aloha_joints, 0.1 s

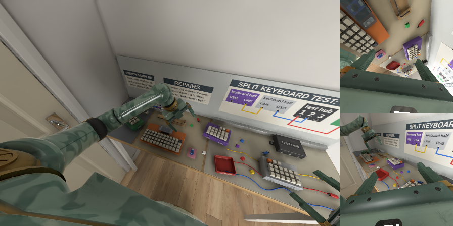R joints -33 45 23 103 -57 65 -131, 351 -366 165, 65 76 -9, 75 -61 24, 110. L joints 45 30 -44 100 94 -96 -58, 482 88 139, 14 -51 -85, 68 -57 45, 110. Torso joints 414. Base. Head 21 47. Camera 116 28 599, 64 24 -73, 36 -93 0
[0.781, 0.523, -0.775, 1.748, 1.641, -1.680, -1.006, 1.00, -0.569, 0.788, 0.405, 1.805, -0.986, 1.130, -2.278, 1.00, 0.414, 0.000, 0.000, 0.000, 0.363, 0.821]

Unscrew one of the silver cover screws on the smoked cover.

[0.845, 0.563, -0.847, 1.729, 1.685, -1.757, -1.331, 1.00, -0.570, 0.789, 0.407, 1.808, -0.986, 1.129, -2.276, 1.00, 0.413, 0.000, 0.000, 0.000, 0.362, 0.821]
